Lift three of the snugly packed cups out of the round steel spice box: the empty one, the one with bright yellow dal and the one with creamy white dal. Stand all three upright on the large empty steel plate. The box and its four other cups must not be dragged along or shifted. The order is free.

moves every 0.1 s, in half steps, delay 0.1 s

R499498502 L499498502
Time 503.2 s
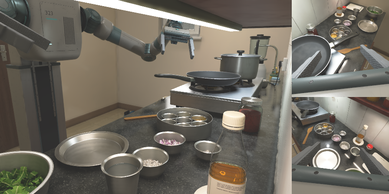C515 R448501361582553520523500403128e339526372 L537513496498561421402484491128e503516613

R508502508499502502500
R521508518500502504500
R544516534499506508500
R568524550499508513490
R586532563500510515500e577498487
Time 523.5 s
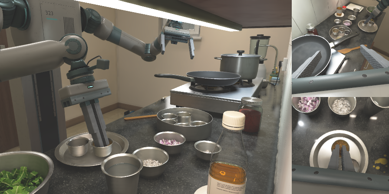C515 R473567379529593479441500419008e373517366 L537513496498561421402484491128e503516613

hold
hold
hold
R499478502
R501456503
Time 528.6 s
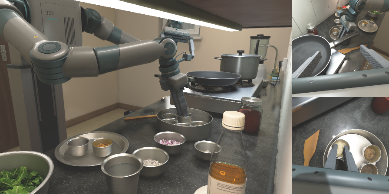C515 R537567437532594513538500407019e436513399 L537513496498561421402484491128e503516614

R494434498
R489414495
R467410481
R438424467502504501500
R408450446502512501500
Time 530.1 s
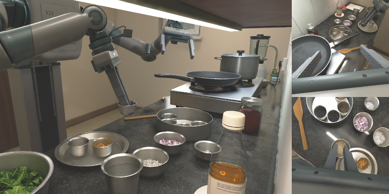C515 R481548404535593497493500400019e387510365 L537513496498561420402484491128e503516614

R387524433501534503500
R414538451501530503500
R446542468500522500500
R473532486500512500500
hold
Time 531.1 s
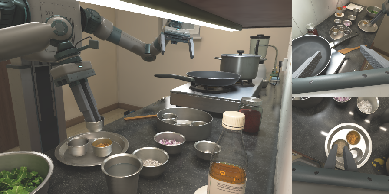C515 R464556393534594491473500404019e368511362 L537513496498561421402484491128e504516613

R500514500
R500528500
R497542501
R498546499
R497542501
R498534499
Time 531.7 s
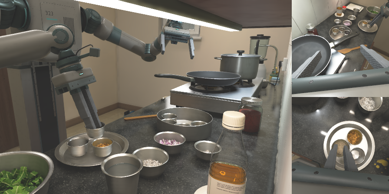C515 R465563393534594491473500404019e366514364 L537513496498561421402484491128e504516613

R497522501
R499512502
R499506502500502500490
R499504502500502500494
R498502499
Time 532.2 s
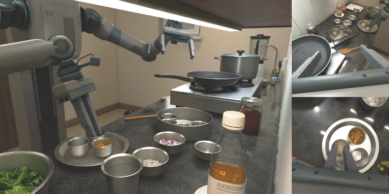C515 R465567393533594491473500404012e366516364 L537513496498561421402484491128e504516613

R498498499500500500496
hold
R497494501
hold
hold
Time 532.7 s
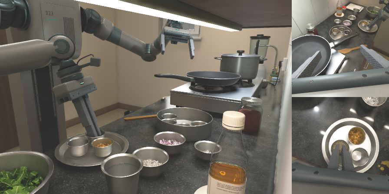C515 R465567393533594491473500404009e366516364 L537513496498561421402484491128e504516613

hold
R498474499
R497448501
R492412503498508499500
R485390509500518500500
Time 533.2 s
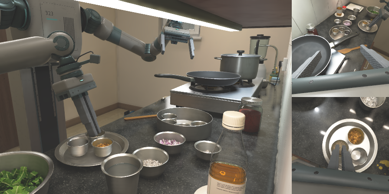C515 R465562393533594491473500404009e367513363 L537513496498561421402484491128e504516613

R471378518500530500500e535452484
R457382525500536500540e534442482
R452404527500538500540e531438483
R456430522500534500540e525446487
R470462514499524502521e519462491
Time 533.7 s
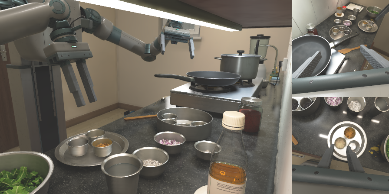C515 R458539397531593483452500412062e373502360 L537513496498561421402484491128e503516613

R484484506
hold
hold
hold
hold
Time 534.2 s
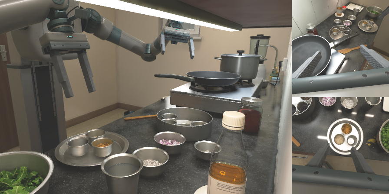C515 R455536398529594480445499416070e374499359 L537513496498561421402484491128e503516614

R499498502
hold
R498498504
hold
R499498502
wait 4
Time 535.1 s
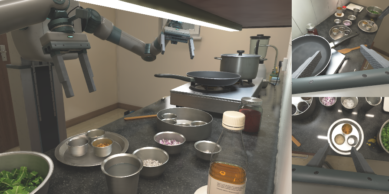C515 R455536399529594480445499416070e375499359 L537513496498561421402484491128e503516614

R497498501
hold
hold
hold
hold
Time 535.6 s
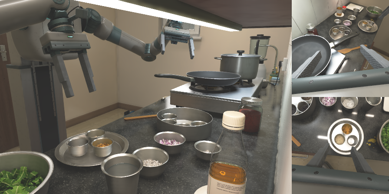C515 R455536399529594480445499416070e375499359 L537513496498561421402484491128e503516614

done
